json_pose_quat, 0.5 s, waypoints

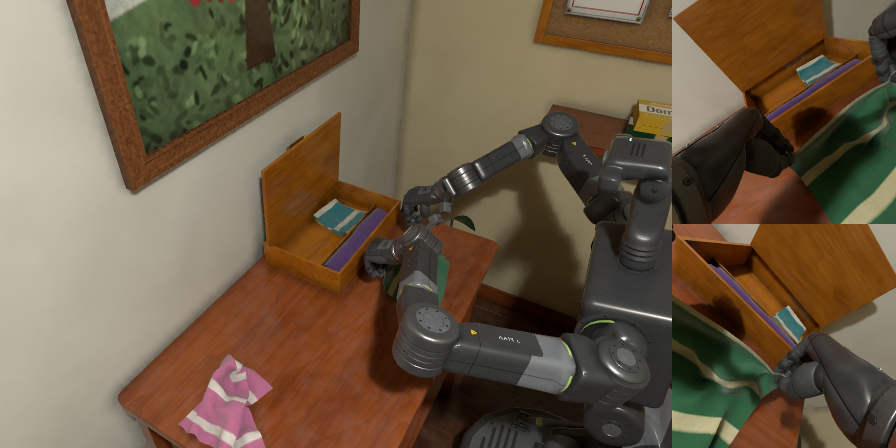R 575 -212 94, 12 -9 -99, 99 8 11, 0, tips 15 38 124, 21 50 126, 4 48 125, -12 47 122, -28 49 110. L 571 4 95, 6 -21 -98, -98 15 -10, 0, tips 15 -34 124, 21 -47 124, 4 -45 125, -13 -47 121, -28 -49 109. Camera 237 894 982, 37 -69 -62, -88 -47 0
{"right": {"position": [0.575, -0.212, 0.094], "rotation": [0.073, 0.677, 0.733, 0.006], "gripper": 0.000, "thumb": [0.015, 0.038, 0.124], "index": [0.021, 0.050, 0.126], "middle": [0.004, 0.048, 0.125], "ring": [-0.012, 0.047, 0.122], "little": [-0.028, 0.049, 0.110]}, "left": {"position": [0.571, 0.004, 0.095], "rotation": [0.043, 0.642, -0.759, 0.100], "gripper": 0.000, "thumb": [0.015, -0.034, 0.124], "index": [0.021, -0.047, 0.124], "middle": [0.004, -0.045, 0.125], "ring": [-0.013, -0.047, 0.121], "little": [-0.028, -0.049, 0.109]}}

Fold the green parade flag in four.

{"right": {"position": [0.547, -0.213, 0.096], "rotation": [0.083, 0.653, 0.751, 0.056], "thumb": [0.017, 0.057, 0.116], "index": [0.020, 0.038, 0.120], "middle": [0.005, 0.043, 0.122], "ring": [-0.012, 0.048, 0.122]}, "left": {"position": [0.529, -0.005, 0.098], "rotation": [0.009, 0.608, -0.782, 0.137], "thumb": [0.017, -0.052, 0.118], "index": [0.020, -0.039, 0.121], "middle": [0.005, -0.042, 0.123], "ring": [-0.012, -0.047, 0.122], "little": [-0.027, -0.049, 0.109]}}
